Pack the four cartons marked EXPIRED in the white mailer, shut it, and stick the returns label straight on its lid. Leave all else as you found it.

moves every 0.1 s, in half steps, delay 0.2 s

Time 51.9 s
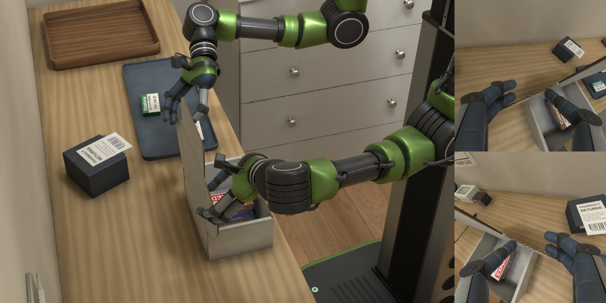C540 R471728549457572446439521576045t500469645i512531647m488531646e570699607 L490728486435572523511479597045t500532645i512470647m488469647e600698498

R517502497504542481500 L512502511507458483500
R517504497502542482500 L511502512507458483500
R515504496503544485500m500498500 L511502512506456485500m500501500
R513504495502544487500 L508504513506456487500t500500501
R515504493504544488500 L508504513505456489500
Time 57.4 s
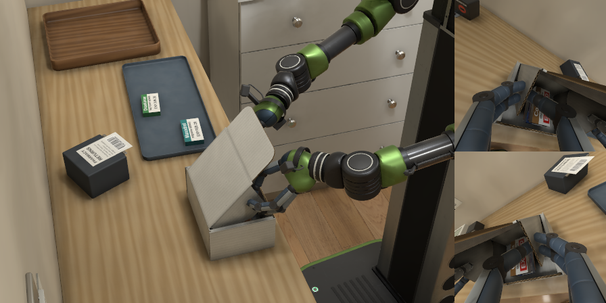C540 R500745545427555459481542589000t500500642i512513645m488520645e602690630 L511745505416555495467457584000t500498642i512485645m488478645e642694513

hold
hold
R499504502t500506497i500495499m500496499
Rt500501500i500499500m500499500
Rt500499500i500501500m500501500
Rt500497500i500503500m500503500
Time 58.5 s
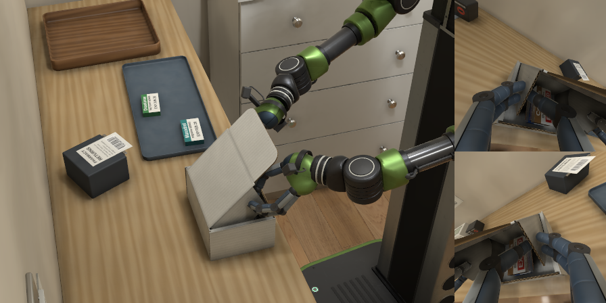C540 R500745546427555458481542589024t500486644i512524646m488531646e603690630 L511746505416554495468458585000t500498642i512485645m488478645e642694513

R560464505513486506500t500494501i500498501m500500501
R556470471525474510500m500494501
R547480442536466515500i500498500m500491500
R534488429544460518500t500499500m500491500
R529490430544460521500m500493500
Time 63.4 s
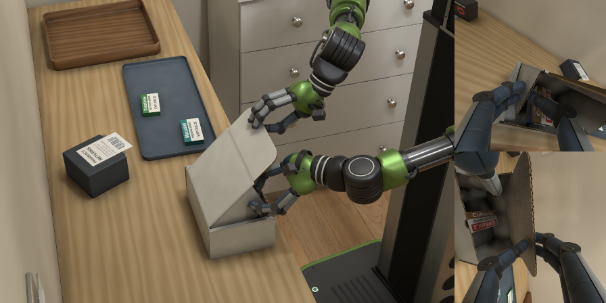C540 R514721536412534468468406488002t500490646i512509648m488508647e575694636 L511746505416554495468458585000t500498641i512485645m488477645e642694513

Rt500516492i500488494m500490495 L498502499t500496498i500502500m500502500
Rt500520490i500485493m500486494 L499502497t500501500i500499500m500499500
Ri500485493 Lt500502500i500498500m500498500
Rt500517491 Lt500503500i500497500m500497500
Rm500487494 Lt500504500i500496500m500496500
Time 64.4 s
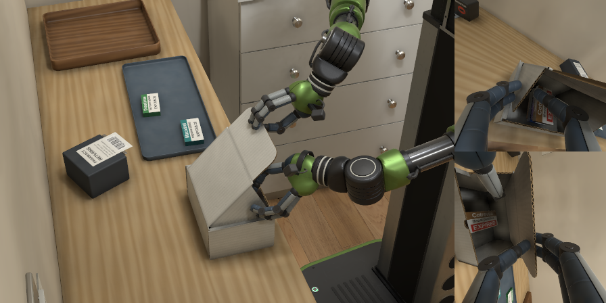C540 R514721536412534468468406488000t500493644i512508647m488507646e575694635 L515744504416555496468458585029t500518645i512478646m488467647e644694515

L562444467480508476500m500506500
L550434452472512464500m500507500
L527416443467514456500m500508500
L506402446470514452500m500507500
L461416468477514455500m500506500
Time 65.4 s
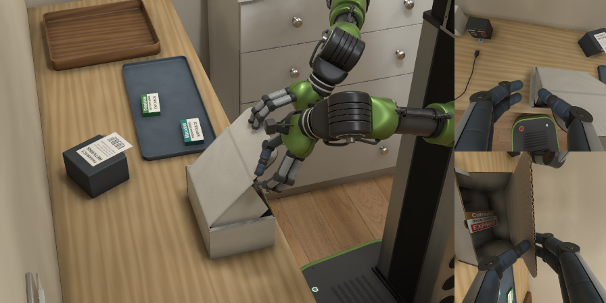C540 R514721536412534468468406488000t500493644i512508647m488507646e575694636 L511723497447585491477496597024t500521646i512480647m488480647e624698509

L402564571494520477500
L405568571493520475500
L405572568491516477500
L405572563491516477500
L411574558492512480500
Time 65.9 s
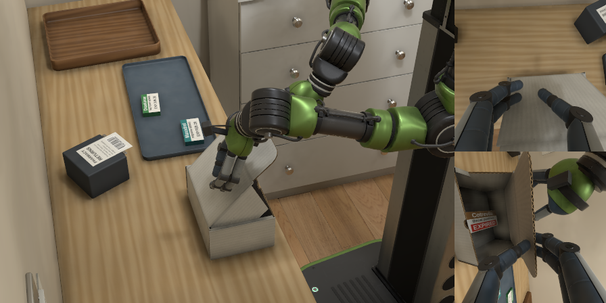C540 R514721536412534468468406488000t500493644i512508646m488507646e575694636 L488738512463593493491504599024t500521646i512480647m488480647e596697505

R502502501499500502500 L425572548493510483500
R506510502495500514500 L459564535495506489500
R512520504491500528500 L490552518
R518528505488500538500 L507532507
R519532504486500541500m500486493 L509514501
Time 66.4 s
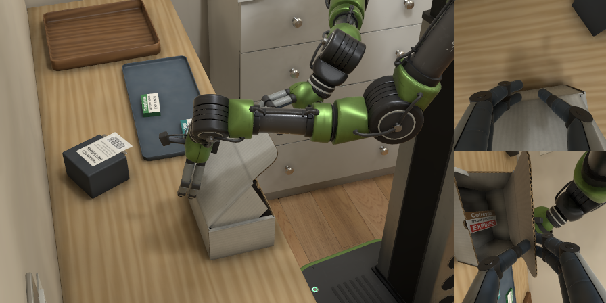C540 R514722536410528467474404491000t500493644i512508646m488507646e574694638 L475753521474596490498510599024t500521646i512480647m488480647e576691507

R517538504486500539500
R512542501487498537500
R507546500487498533500
R501546498488498531500t500514494i500483492m500484493
R497546498491500528500
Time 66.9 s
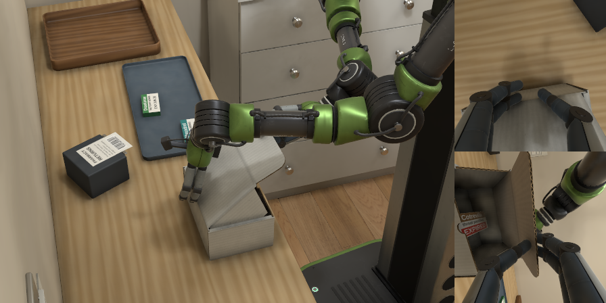C540 R518730537406495466505400502000t500495643i512510647m488509646e568693640 L475755521473596490498510600023t500520645i512480647m488480647e576691507

R492546497491500523500t500511495i500481491m500482491
R488546496494500520500 Lt500502500
R486544495493500517500
R483542496494500515500
R480538494495500514500i500484493
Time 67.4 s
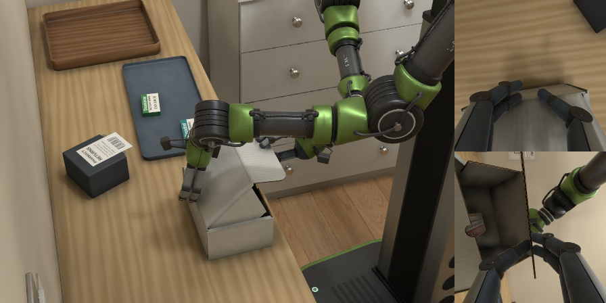C540 R516739537409477466522403508000t500493644i512508646m488508646e568695634 L475755521473596490498510600024t500521645i512480647m488480647e576691507

R477536494498500511500
R476532493497500508500t500515493i500485494m500484493
R482522495
R491512496499500502500t500518491i500487494m500485493
Lt500502501
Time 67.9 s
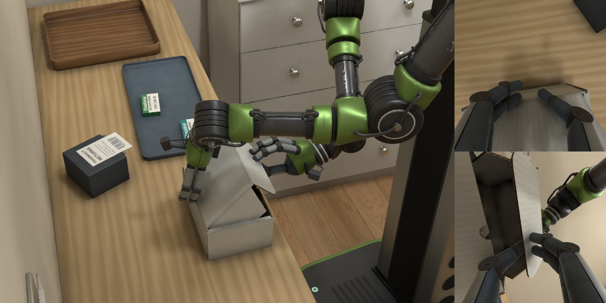C540 R513745535411469467529405511000t500490646i512507646m488508646e570697627 L475755521473596490498510600024t500521645i512480647m488480647e576691507

hold
hold
R494504498505500486500t500510496i500493497m500492497
R492506497510500475500t500499500i500499500m500499500 Lt500503500
R491508499511500466500t500499500i500501500m500501500
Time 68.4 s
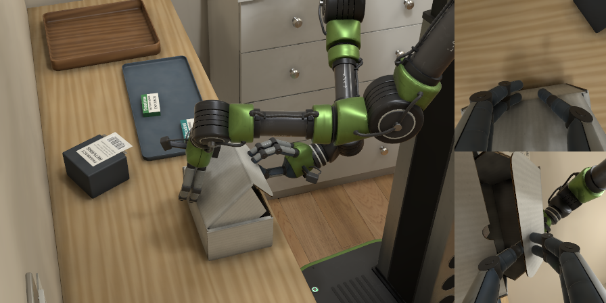C540 R512746535411469467529405510001t500490646i512508646m488509646e570697626 L475755521473596490498510600024t500521646i512480647m488480647e576691507

R491508499512500465500t500498499i500502500m500502500
R494506498513500460500t500499498i500502499m500502499
R496502499514500459500t500496498i500503499m500503499
R497500501515500457500i500503499m500503500 Lt500502501
R498500499515498457500t500499498
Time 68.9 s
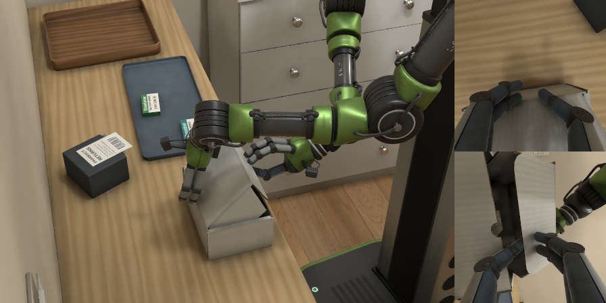C540 R511748535406496466504400501017t500482647i512515647m488517646e571696632 L475755521473596490498510600024t500521645i512480647m488480647e577691507

R497498498515498457500t500501498
R497498498515500457500t500502499
R495498497515500457500t500507498i500496499m500494498
R495500497514500461500t500513496i500491497m500489496
R495498497509498472500t500517493i500486495m500485495
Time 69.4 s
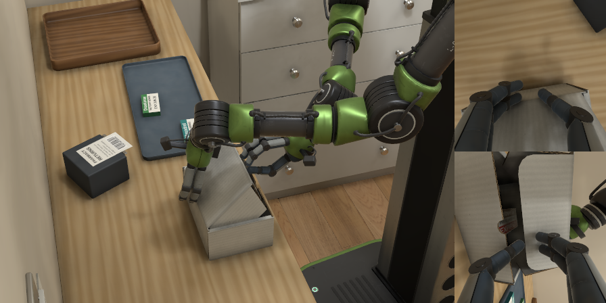C540 R510748535410528467473404490017t500484644i512516646m488520646e575695633 L475755521473596490498510600024t500521645i512480647m488480647e577691507

Rt500511495i500490496m500490497
R499498497502500494500t500489505i500507503m500506504
R501500498m500511505
Rt500488505m500512506
Rm500508503
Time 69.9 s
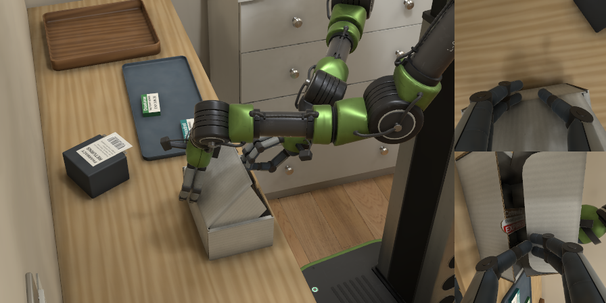C540 R510749535414540468462409486008t500488644i512512645m488513645e577696631 L475755521473596490498510600024t500521645i512480647m488480647e577691507

Rm500506502
Rm500503501
hold
Rm500500501
R500498500501498498500 L504494501
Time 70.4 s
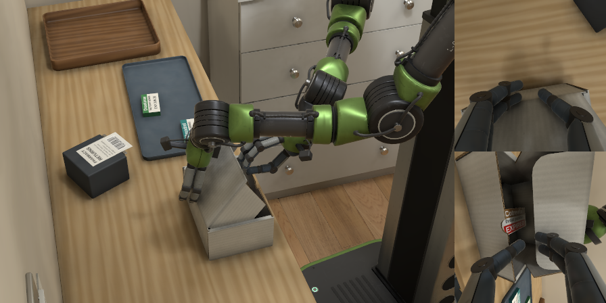C540 R510749535414541468462409486017t500483645i512515646m488520648e577696631 L475755521473596490498510600024t500521645i512480647m488480647e577691507

R500498500502498494500m500499500 L507482500500498500500
R500498500503500492500m500499499 L513472502
R500498500503500492500m500498499 L523466506
R502500501503500492500m500498499 L529464508t500499500
R502500501503500492500m500498499 L533466508
R500500500503500492500m500498499 L535466509
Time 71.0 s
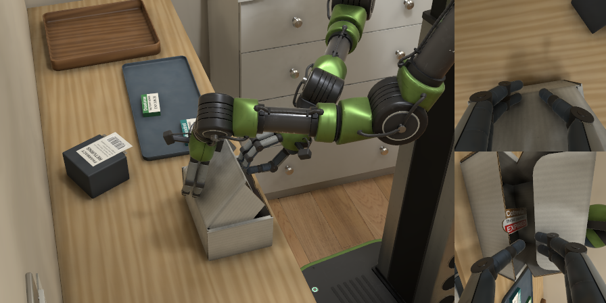C540 R509748535416545469458411484017t500483645i512515646m488518647e577696630 L478749522473596490497510599025t500522646i512480647m488480647e580693507

R500500500503498492500 L535468509
R504500501505498486500m500499500 L532480510499500497500
R508500503506500480500 L530498509
R511502502509500477500 L526510508t500501500
R512506504510500475500 L523516506
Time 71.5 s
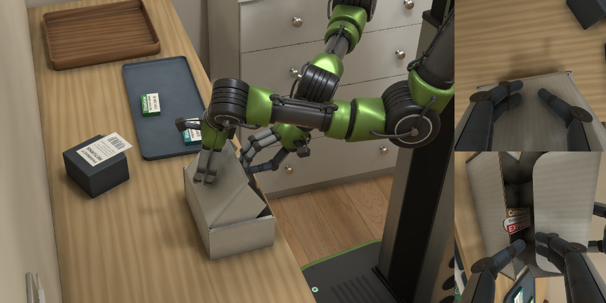C540 R510749535422555470449416481014t500483645i512515646m488513645e578696628 L485744524474596490497510599023t500520645i512480647m488480647e586695508

R515510503510500475500m500503501 L519518504
R515512503508500478500m500504502 L518520502
R523506506504500491500i500501501 L516522501t500503501
R532496510501500503500m500505502 L516524501
R549486514494500515500i500501500m500505502 L516526501t500504501
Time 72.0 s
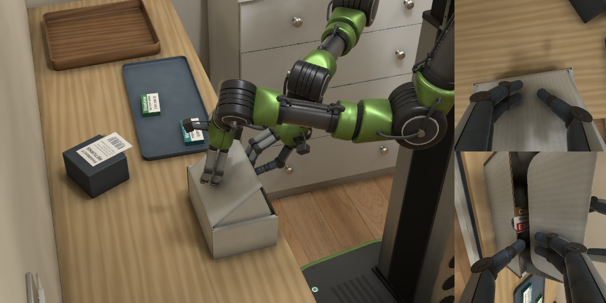C540 R513751536431567473438426476014t500483645i512515646m488513646e577697625 L487746525473596490497509600022t500519645i512480647m488480647e589696508

R561482518490500525500m500505502 L515530503
R566486521490500529500m500503501 L513528502t500504501
R562488519488500531500m500499499 L511526502t500504501
R546492515490500525500 L507522500
L506520502t500504501
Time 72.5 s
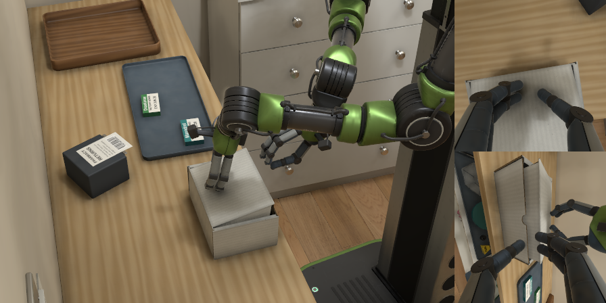C540 R525748540420553470451415481017t500483645i512516647m488517647e574694637 L490751526474596490497509599023t500520645i512480647m488480647e591696508

L504514501
Lt500504502
R503498499
hold
Lt500505502
hold
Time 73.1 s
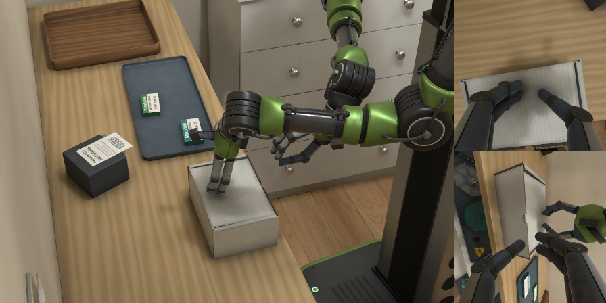C540 R528747541417547469456412483016t500483645i512516647m488516647e571693640 L490753526474596490497509600023t500520646i512480647m488480647e591696508

hold
R457488514500496500500t500494500i500506500m500506500 L502484497
R410476528500492500500t500493500i500507500m500507500 L502462489
R376472543499488502500 L498446467t500503500
R369474548499488502500 L496446442t500498499
R367484549499488504500 L497454420t500496499
R365496548499488504500 L494460406500502500500t500497499
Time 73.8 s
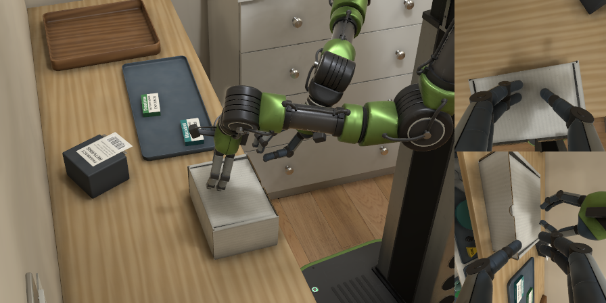C540 R510744546420547464457412481029t500476645i512523647m488523647e585692640 L490746521474596490497510599028t500525646i512480647m488480647e591696507

R365512548498488506500 L493466401
R365522548497486505500 L495468405
R366532551497486505500 L499478434
R369538553495486507500 L500488468
R373540558495486507500
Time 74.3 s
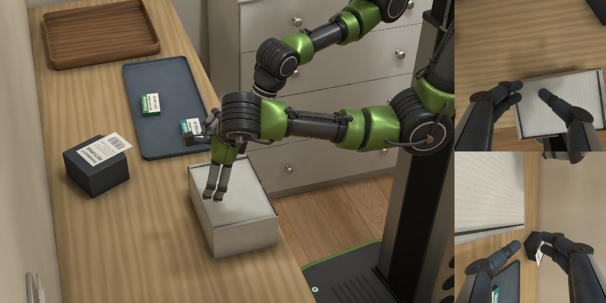C540 R483745555422544456461410478030t500476645i512523647m488523647e592695619 L489739503474596491498509600024t500521646i512480647m488480647e588695502

R376540563494486508500
R379538570494484508500
R383538575493484510500
R383538578492484512500
R393536574494486513500
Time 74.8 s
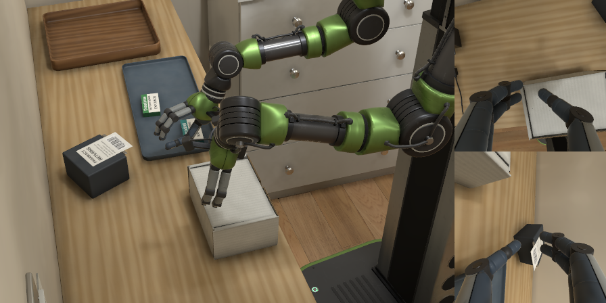C540 R455754568426538445469408478030t500476645i512523647m488523647e572699607 L489738500474596490498510600024t500521646i512480647m488480647e588695502

R426524554496490509500
R465512527 L503498499
R493502507
hold
hold
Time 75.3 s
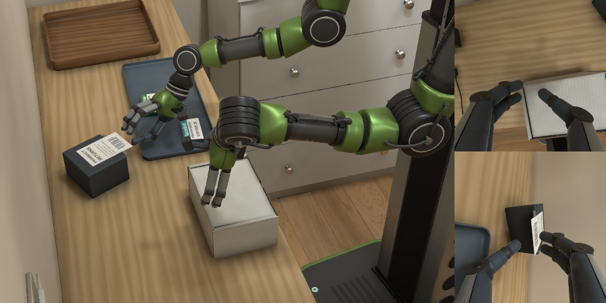C540 R438760580429531437477405480030t500476645i512523647m488523647e555698608 L488738501474596490498510600024t500521646i512480647m488480647e588695502

hold
hold
hold
L501500498
L501498498
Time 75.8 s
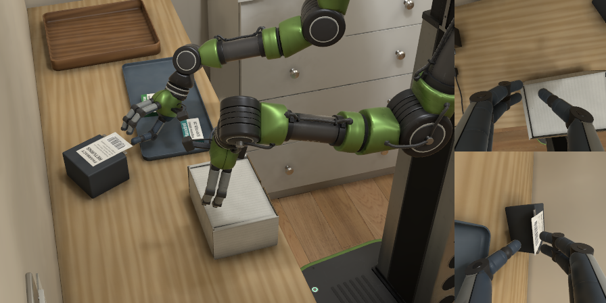C540 R438760580428531437477405480030t500476645i512523647m488523647e555698608 L489738500474596490498510600024t500521646i512480647m488480647e588695502

hold
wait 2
R490498490t500504500i500496500m500496500
R478498480t500505500i500495500m500495500
R469498471t500505500i500495500m500495500
R472498471t500505500i500495500m500495500
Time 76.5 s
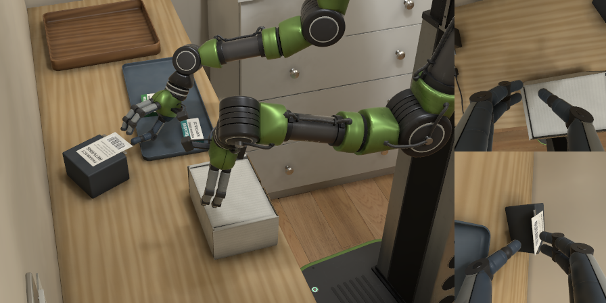C540 R436760578428531438477405480024t500479646i512520647m488520647e554698607 L489738500474596490498510600024t500521646i512480647m488480647e588695502

R480498479t500505500i500495500m500495500
Rt500505500i500495500m500495500
Rt500505500i500495500m500495500
Rt500505500i500495500m500495500
Rt500505500i500495500m500495500
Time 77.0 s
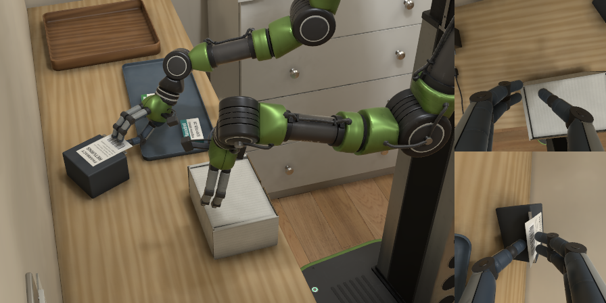C540 R432760574428531438477405480011t500486646i512514647m488514647e549697607 L488738500474596490498510600024t500521646i512480647m488480647e588695502

Rt500505500i500495500m500495500
Rt500505500i500495500m500494500
R500494500t500501500i500499500m500499500
R498476499t500505498i500496498m500496498
R498458496t500510495i500493496m500493496
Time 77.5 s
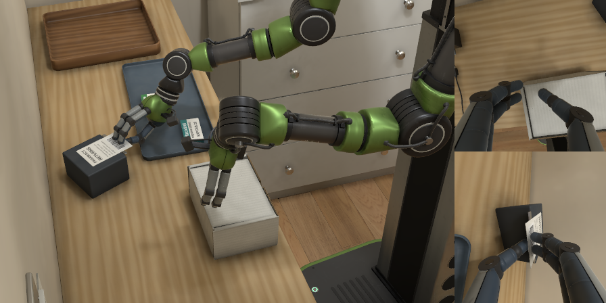C540 R432760575428531437477405480000t500491646i512508647m488508648e549697607 L489738500474596490498510600024t500521646i512480647m488480647e588695502

R496444495t500512493i500491495m500490495
R502438494t500511494
R517436485500502500500t500511495i500490496m500490496
R538440470499506502500
R568450450498512503500i500491497
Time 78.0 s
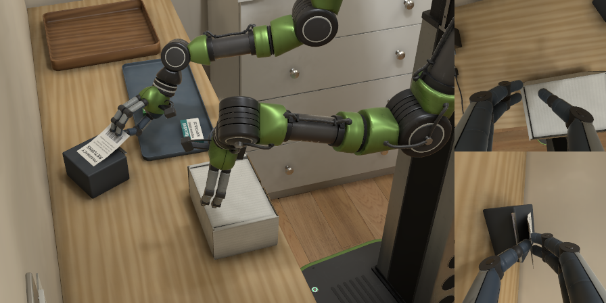C540 R431751573428531438477405479000t500494644i512507646m488507646e552698606 L488738500474596490498510600024t500521646i512480647m488480647e588695502

R595464432497516505500
R613472425498518506500
R618474421497518508500
R618476424497518508500
R620480425495518507500
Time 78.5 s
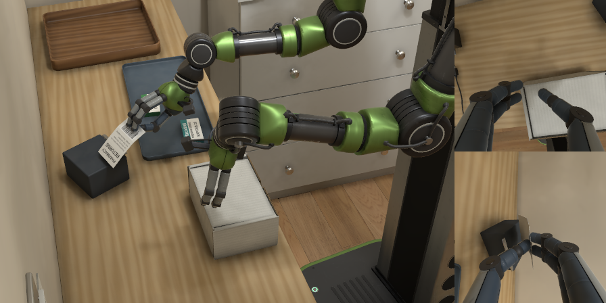C540 R448742561421529445477404483000t500494645i512507646m488506646e574699608 L489738500474596490498510600024t500521646i512480647m488480647e588695502

R620482428497518505500
R620484428497518505500
R622486429495518507500
R622488429495518507500
R623490431495518507500
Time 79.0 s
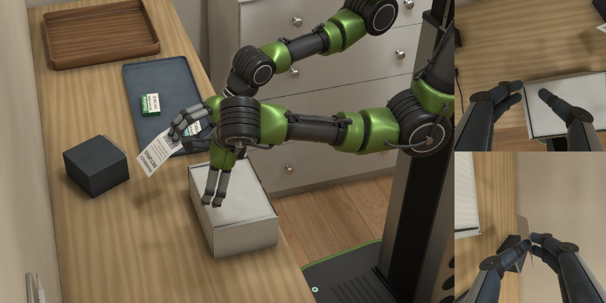C540 R474738545413525457479403487000t500494645i512507646m488506646e586696622 L489738500474596490498510600024t500521646i512480647m488480647e588695502

R624494433495518507500
R624496433495518507500
R619496436495516507500
R584496456497512505500
R545498477
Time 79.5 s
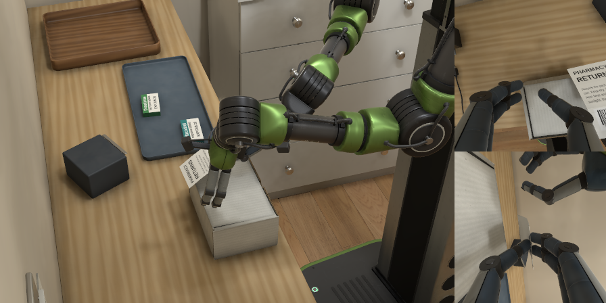C540 R501736530407519469482402493000t500494645i512507646m488506646e575697627 L488738500474596490498510600024t500521646i512480647m488480647e588695502

hold
hold
hold
R501520498499498497500
R502540497502498494500 L501502506
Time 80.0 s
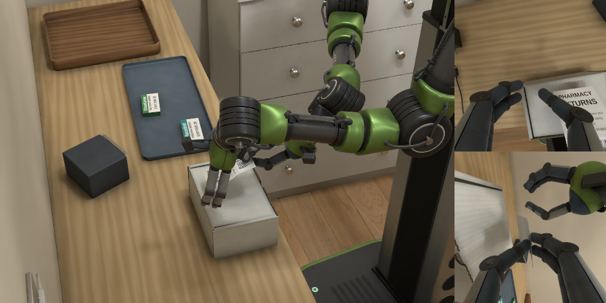C540 R508736526406517472483402495000t500494645i512507646m488506646e572697625 L489738500474596490498510600024t500521646i512480647m488480647e588695502

R505550496504498488500 L502512533502500501500
R507544497506498480500 L500522563
R507536500508498474500 L501530586503500502500
R506530502510498468500 L501534590
R506524502511500464500 L503540580
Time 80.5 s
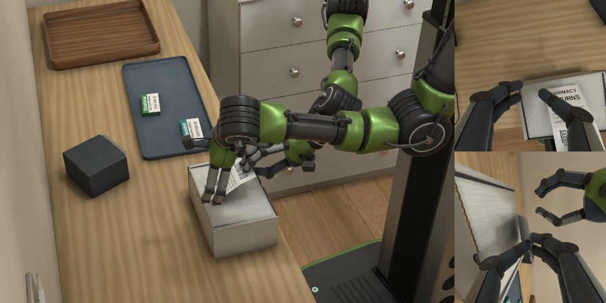C540 R509744525408526472475403492000t500494645i512507646m488506646e572698623 L488741507474596491498509600024t500521646i512480647m488480647e589696504

R504520501512500462500 L504546561502500501500
R504512501508500471500 L505550535
R503506499 L506548516
L505532506502500501500
hold
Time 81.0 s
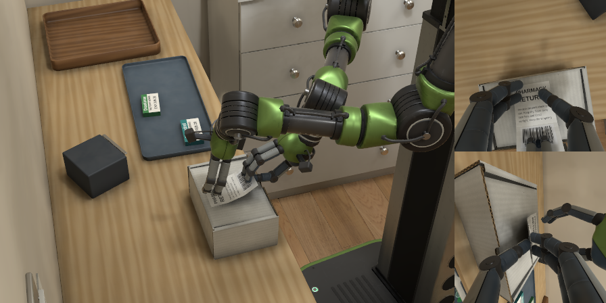C540 R510750526417549474453413485000t500494645i512507646m488506646e573698620 L488750520473596492498508600024t500521646i512480647m488480647e590696506

hold
L503504499
hold
Lm500501500
hold
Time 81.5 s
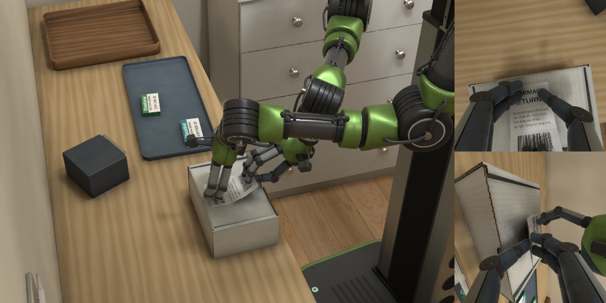C540 R510750526417550474452413485000t500494645i512507646m488506646e573698619 L489753521473596492497507600024t500521645i512480647m488480646e591696506

hold
R504498501
Lt500501501
hold
R502498501
hold
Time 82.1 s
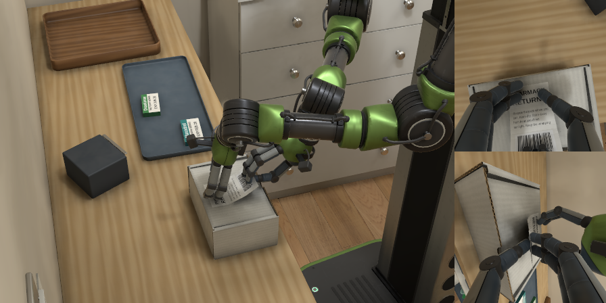C540 R510750526417550474452413485000t500494645i512507646m488506646e573698620 L489753521473596492498507600024t500521645i512480647m488480646e591696506

hold
R500494500t500505498i500495498m500496498
R500490500t500499500i500499500m500499500
Rt500498500i500502500m500502500
Rt500497500i500503500m500503500
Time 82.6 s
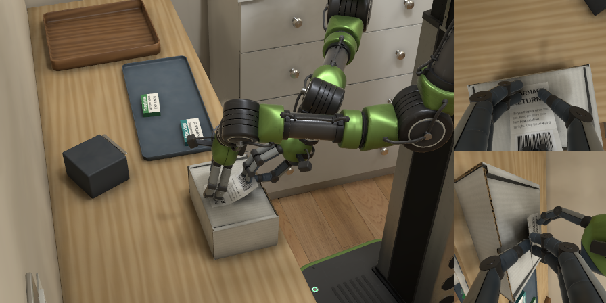C540 R510749526417550474452413485000t500493645i512507646m488507646e573698620 L489753521473596493498507600024t500521645i512480647m488480646e591696506

R504498501t500497500i500505500m500504500 Lt500502500
Rt500494500i500506500m500506500 Lt500502501
R506498502t500494500m500505500
Rt500495499i500503500 Lt500502501m500501501
Rt500497499
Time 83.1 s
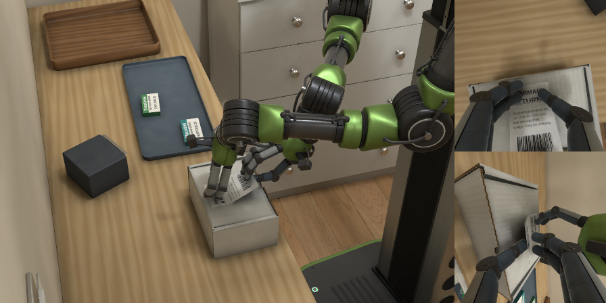C540 R510748526417550474452413485010t500485646i512513646m488512646e573698620 L489753521473596493498507600024t500521645i512480647m488480646e591696506

hold
R506498502m500501500 Lm500501500
Rt500501500
R506498502t500502500
Rt500503500
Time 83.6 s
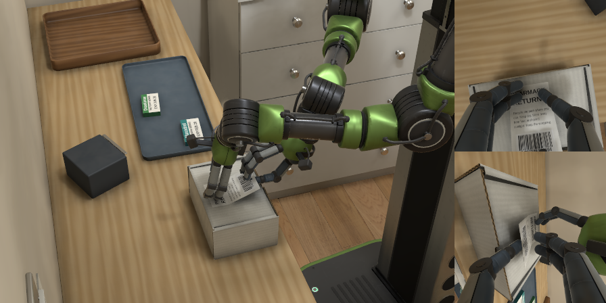C540 R510748526417550474452413485016t500481645i512514646m488514646e573698620 L489753521473596492498507600024t500521646i512480647m488480647e591696506

R506500502
Rt500503499
hold
R506498502t500503499 Lt500502500
hold
